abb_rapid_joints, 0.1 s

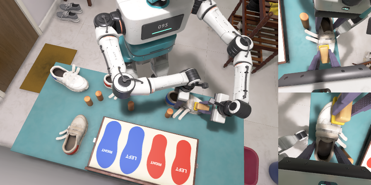R joints 89 8 -97 93 -91 83 -150, 402 29 38, -1 -1 -100, 82 -57 0, 76. L joints 86 14 -89 51 105 -104 -83, 500 113 78, -40 -7 -91, -78 54 31, 33. Torso joints 301. Base. Camera 659 -340 961, -37 18 -91, 37 93 3
T_ROB_R: MoveAbsJ [88.6,7.8,-97.2,92.8,-91.4,83.2,-150.1], vmax, fine, tool0;
T_ROB_R: g_MoveTo 75.6;
T_ROB_L: MoveAbsJ [86.2,14.1,-89.0,51.5,105.0,-104.2,-82.9], vmax, fine, tool0;
T_ROB_L: g_MoveTo 32.8;
Set_torso [301.4];
Set_base [0.0,0.0,0.0];

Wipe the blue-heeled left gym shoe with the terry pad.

T_ROB_R: MoveAbsJ [88.5,8.1,-97.1,93.0,-91.9,82.6,-149.9], vmax, fine, tool0;
T_ROB_R: g_MoveTo 66.4;
T_ROB_L: MoveAbsJ [84.8,12.3,-89.6,39.2,102.3,-105.4,-93.7], vmax, fine, tool0;
T_ROB_L: g_MoveTo 0.0;
